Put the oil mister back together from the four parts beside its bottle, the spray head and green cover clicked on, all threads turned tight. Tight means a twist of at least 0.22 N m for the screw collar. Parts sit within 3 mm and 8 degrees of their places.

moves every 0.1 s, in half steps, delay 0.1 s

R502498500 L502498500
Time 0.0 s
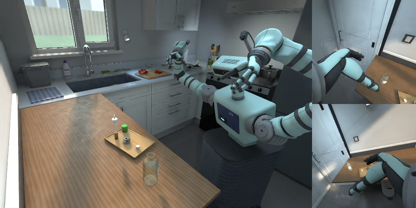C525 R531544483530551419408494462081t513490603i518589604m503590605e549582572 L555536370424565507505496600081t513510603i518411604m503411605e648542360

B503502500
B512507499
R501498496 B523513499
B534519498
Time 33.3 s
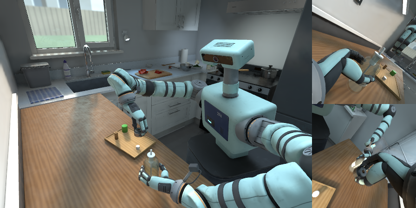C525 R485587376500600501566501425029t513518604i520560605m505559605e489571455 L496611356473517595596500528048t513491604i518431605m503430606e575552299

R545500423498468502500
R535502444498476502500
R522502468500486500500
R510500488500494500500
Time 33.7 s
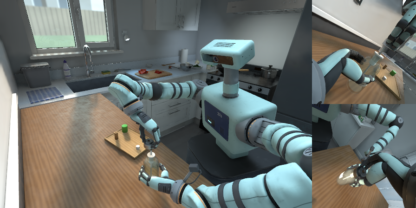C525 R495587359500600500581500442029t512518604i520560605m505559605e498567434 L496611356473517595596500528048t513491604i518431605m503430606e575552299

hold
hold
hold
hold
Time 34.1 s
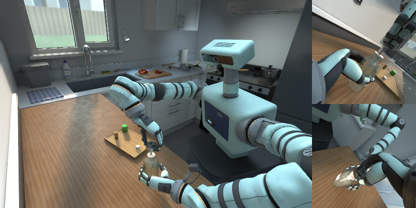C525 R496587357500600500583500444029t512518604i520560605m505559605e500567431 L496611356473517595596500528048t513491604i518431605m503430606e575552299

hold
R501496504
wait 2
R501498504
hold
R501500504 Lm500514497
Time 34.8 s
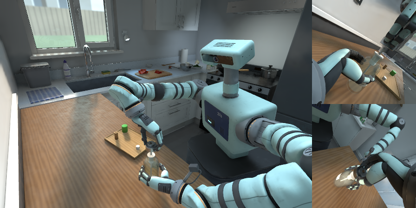C525 R496587358500600500583500444029t512518604i520560605m505559605e500567432 L496611356473517595596500528048t513491604i518431605m503430606e575552299

R502504502
R504514503500500502500
R504528503
R502532502
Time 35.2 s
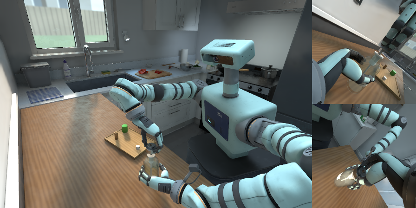C525 R496590358499600500583501444029t512518604i520560605m505559605e499568432 L496611356473517595596500528048t513491604i518431605m503430606e575552299

R502524502
R502514502
R501506504
hold
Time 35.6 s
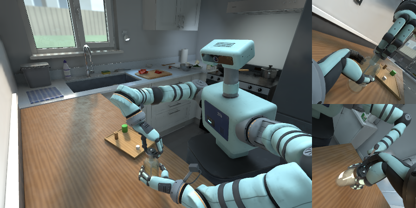C525 R496594357499600500583501444029t512518604i520559605m505559605e498572433 L496611356473517595596500528048t513491604i518431605m503430606e575552299

R502504502
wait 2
R502500502
R502496502
R502496502
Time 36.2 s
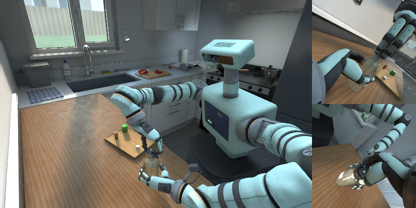C525 R496594358499600500583500444029t512517604i520559605m505559605e498572433 L496611356473517595596500528048t513491604i518431605m503430606e575552299

hold
R504500503t503524493
R502502502
R502502502
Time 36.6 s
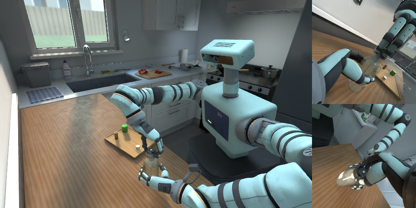C525 R496594357499600500583501444029t512518604i520559605m505559605e498572433 L496611356473517595596500528048t513491604i518431605m503430606e575552299

R502502502
hold
hold
hold
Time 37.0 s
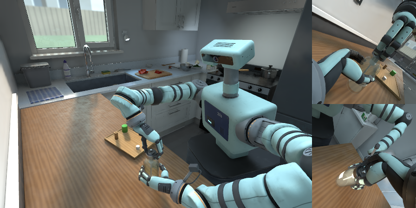C525 R496595357499600500583501444029t513518604i520559605m505559605e498573433 L496611356473517595596500528048t513491604i518431605m503430606e575552299

Re503508493
Re509526487
Re512532482
Re514530480
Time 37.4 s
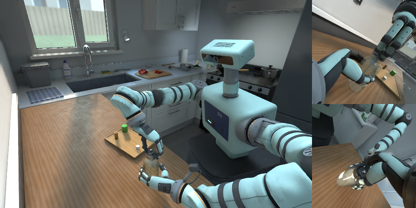C525 R496595357499600500583500444029t513518604i520560605m505559605e499576432 L496611356473517595596500528048t513491604i518431605m503430606e575552299

R504498503500502502500e514530482
R502498502500522502500e502534502
R501500504500550500500
R501500504500574500500
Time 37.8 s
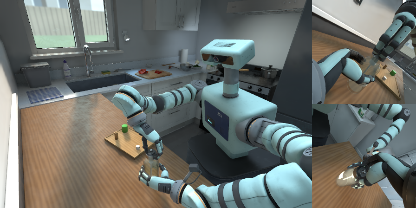C525 R496595357499600500575501434029t513518604i520559605m505559605e500583430 L496611356473517595596500528048t513491604i518431605m503430606e575552299

R501500504500592500500
R502500502500600500500e479524545
R502500502500602500500
R502500502500602500500e487486524
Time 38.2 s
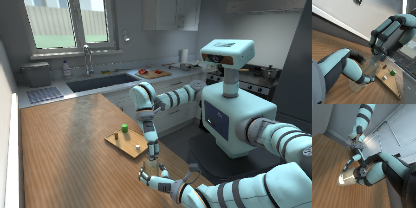C525 R496595357499600501515501401029t512518604i520559605m505559605e495590440 L496611356473517595596500528048t513491604i518431605m503430606e575552299

R502500502500602500500
R504500501500602500500
R502500500500602500500e508434479
R502500500500602500500
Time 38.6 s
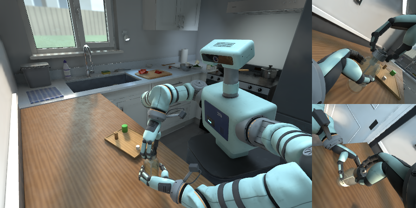C525 R496595357500600501441501420029t512518604i520559605m505559605e492582443 L496611356473517595596500528048t513491604i518431605m503430606e575552299

R502500500502602500500
R502500502502602500500
R502500502502600502500
R502500502502588502500
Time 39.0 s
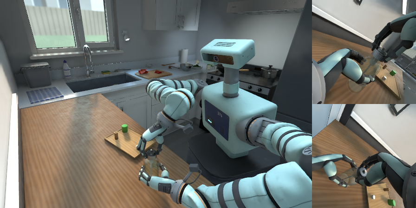C525 R496596357501600501401501484029t512518604i520559605m505559605e499563435 L497611356473517595596500528048t513491604i518431605m503430606e575552299

R502498502500570500500t503519495i499491498m500490497e552458451
R502498502500540500500t501508499i499496499m500496499
Rt500499500i500501500m500501500
Ri500501500m500501500
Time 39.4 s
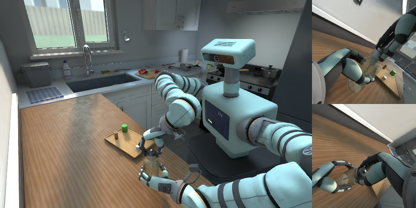C525 R496596357500600500403500526030t511517604i520560605m505560605e509552426 L497611356473517595596500528048t513491604i518431605m503430606e575552299

Rt500498500i500502500m500501500
Rt500498500i500502500m500502500
Rt501495500i500505500m500505500
Rt501494500i500507500m500508500
Ri500505500m500506500
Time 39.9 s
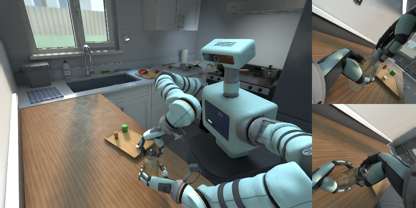C525 R496596357500600501403500526039t511513604i520565605m505565605e510552425 L496611356473517595596500528048t513491604i518431605m503430606e575552299

Rm501503500
R500496502500498500500t501499500
R500498502500478500500e487504514
R501498504500452498500
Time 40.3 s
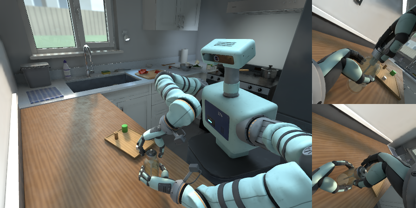C525 R496596357500600501403500523046t512510604i520568605m506569605e510552425 L497611356473517595596500528048t513491604i518431605m503430606e575552299

R501498504500426498500
R502496502498406500500
R501498504498400500500
R501498504500400500500
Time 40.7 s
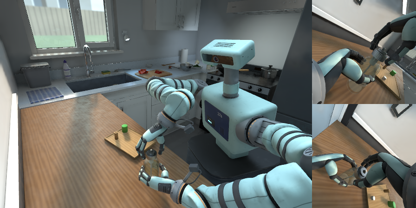C525 R496596357501600501407501463046t513510604i520568605m506569605e499561435 L496611356473517595596500528048t513491604i518431605m503430606e575552299

R502498502500398500500
R500498502500398500500
R499498504500398500500
R501498504500398498500e504558499
